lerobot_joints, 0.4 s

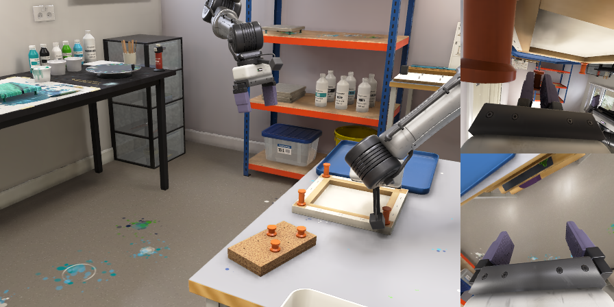R joints 19 33 -81 117 32 -74 -33, 202 -56 158, -10 24 -97, 92 38 0, 94. L joints -13 44 -36 81 88 -86 42, 94 307 77, -66 -58 -48, 66 -75 1, 15. Torso joints 624. Base. Camera 757 1032 462, -38 -86 -34, -92 40 0
{"right_j1.pos": 19.4, "right_j2.pos": 33.3, "right_j3.pos": -81.4, "right_j4.pos": 117.0, "right_j5.pos": 32.0, "right_j6.pos": -74.2, "right_j7.pos": -33.0, "right_grip.pos": 100, "left_j1.pos": -13.4, "left_j2.pos": 44.2, "left_j3.pos": -35.5, "left_j4.pos": 81.1, "left_j5.pos": 88.2, "left_j6.pos": -85.9, "left_j7.pos": 41.6, "left_grip.pos": 16, "t1.pos": 623.6, "forward.pos": 0.0, "left.pos": 0.0, "turn_left.pos": 0.0}

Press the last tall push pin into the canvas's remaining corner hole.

{"right_j1.pos": 19.4, "right_j2.pos": 33.3, "right_j3.pos": -81.4, "right_j4.pos": 116.9, "right_j5.pos": 32.0, "right_j6.pos": -74.2, "right_j7.pos": -33.0, "right_grip.pos": 100, "left_j1.pos": -11.8, "left_j2.pos": 42.2, "left_j3.pos": -37.9, "left_j4.pos": 75.9, "left_j5.pos": 87.8, "left_j6.pos": -89.2, "left_j7.pos": 37.1, "left_grip.pos": 0, "t1.pos": 623.6, "forward.pos": -0.1, "left.pos": -0.1, "turn_left.pos": 0.0}
